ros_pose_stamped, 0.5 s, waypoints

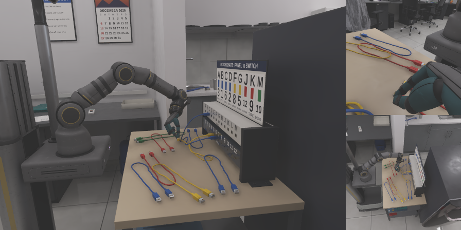R 488 41 64, 30 -52 -80, -92 -39 -10, 0, tips 12 35 104, 15 44 106, 5 37 57. Base. Camera 352 -933 394, 12 97 -23, 99 -13 -3
pose: {position: {x: 0.4881, y: 0.0415, z: 0.0639}, orientation: {x: 0.782, y: -0.537, z: 0.286, w: 0.133}}
gripper: {position: 0.0000}
thumb: {thumb_x: 0.0123, thumb_y: 0.0352, thumb_z: 0.1035}
index: {index_x: 0.0148, index_y: 0.0442, index_z: 0.1057}
middle: {middle_x: 0.0053, middle_y: 0.0367, middle_z: 0.0575}
base: {forward: 0.0000, left: 0.0000, turn_left: 0.000}

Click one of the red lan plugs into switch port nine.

pose: {position: {x: 0.4563, y: 0.0650, z: 0.0373}, orientation: {x: 0.721, y: -0.599, z: 0.269, w: 0.222}}
gripper: {position: 0.0005}
thumb: {thumb_x: 0.0132, thumb_y: 0.0389, thumb_z: 0.1022}
index: {index_x: 0.0151, index_y: 0.0413, index_z: 0.1048}
middle: {middle_x: 0.0052, middle_y: 0.0367, middle_z: 0.0574}
